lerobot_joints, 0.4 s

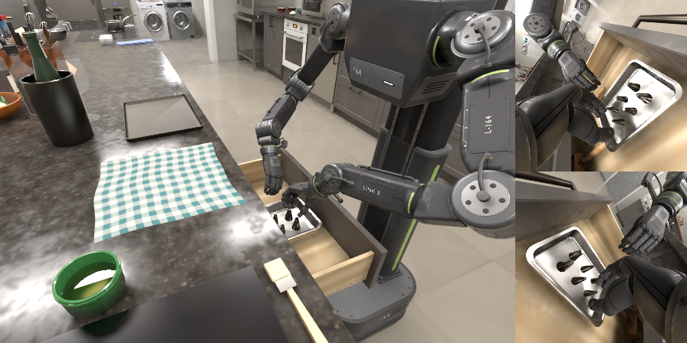R joints 3 39 -41 107 55 -48 -66, 362 -110 723, 29 1 -96, -4 100 0, 26, tips 13 20 104, 18 59 105, 3 59 105, -10 59 102, -23 61 92. L joints 39 44 -91 115 23 -35 -2, 350 41 752, 31 1 -95, -8 100 -2, 27, tips 13 -19 104, 18 -59 105, 3 -59 105, -11 -60 102, -23 -61 91. Torso joints 748. Camera 692 565 1319, -32 -76 -57, -92 39 -1
{"right_j1.pos": 3.1, "right_j2.pos": 39.4, "right_j3.pos": -41.1, "right_j4.pos": 106.9, "right_j5.pos": 55.4, "right_j6.pos": -48.5, "right_j7.pos": -65.9, "right_grip.pos": 33, "right_thumb_x.pos": 12.6, "right_thumb_y.pos": 19.9, "right_thumb_z.pos": 104.3, "right_index_x.pos": 17.6, "right_index_y.pos": 58.7, "right_index_z.pos": 105.4, "right_middle_x.pos": 3.4, "right_middle_y.pos": 59.1, "right_middle_z.pos": 104.7, "right_ring_x.pos": -10.5, "right_ring_y.pos": 58.9, "right_ring_z.pos": 102.3, "right_little_x.pos": -23.3, "right_little_y.pos": 60.8, "right_little_z.pos": 91.9, "left_j1.pos": 39.1, "left_j2.pos": 43.9, "left_j3.pos": -90.8, "left_j4.pos": 114.5, "left_j5.pos": 22.8, "left_j6.pos": -35.2, "left_j7.pos": -2.4, "left_grip.pos": 33, "left_thumb_x.pos": 12.9, "left_thumb_y.pos": -19.4, "left_thumb_z.pos": 104.5, "left_index_x.pos": 17.6, "left_index_y.pos": -58.7, "left_index_z.pos": 105.3, "left_middle_x.pos": 3.5, "left_middle_y.pos": -58.9, "left_middle_z.pos": 104.9, "left_ring_x.pos": -10.8, "left_ring_y.pos": -59.6, "left_ring_z.pos": 102.5, "left_little_x.pos": -23.0, "left_little_y.pos": -60.8, "left_little_z.pos": 91.4, "t1.pos": 748.5}

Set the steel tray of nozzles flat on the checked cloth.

{"right_j1.pos": 2.9, "right_j2.pos": 37.5, "right_j3.pos": -42.4, "right_j4.pos": 101.3, "right_j5.pos": 56.3, "right_j6.pos": -44.9, "right_j7.pos": -70.0, "right_grip.pos": 33, "right_thumb_x.pos": 12.7, "right_thumb_y.pos": 19.7, "right_thumb_z.pos": 104.4, "right_index_x.pos": 17.6, "right_index_y.pos": 58.0, "right_index_z.pos": 105.4, "right_middle_x.pos": 3.4, "right_middle_y.pos": 59.2, "right_middle_z.pos": 104.7, "right_ring_x.pos": -10.5, "right_ring_y.pos": 58.8, "right_ring_z.pos": 102.3, "right_little_x.pos": -23.2, "right_little_y.pos": 61.4, "right_little_z.pos": 91.9, "left_j1.pos": 38.4, "left_j2.pos": 39.4, "left_j3.pos": -94.3, "left_j4.pos": 101.5, "left_j5.pos": 25.0, "left_j6.pos": -26.0, "left_j7.pos": -7.8, "left_grip.pos": 33, "left_thumb_x.pos": 13.0, "left_thumb_y.pos": -18.8, "left_thumb_z.pos": 104.2, "left_index_x.pos": 17.5, "left_index_y.pos": -59.3, "left_index_z.pos": 105.2, "left_middle_x.pos": 3.5, "left_middle_y.pos": -58.8, "left_middle_z.pos": 104.9, "left_ring_x.pos": -10.8, "left_ring_y.pos": -59.9, "left_ring_z.pos": 102.1, "left_little_x.pos": -23.0, "left_little_y.pos": -61.2, "left_little_z.pos": 91.4, "t1.pos": 749.1}
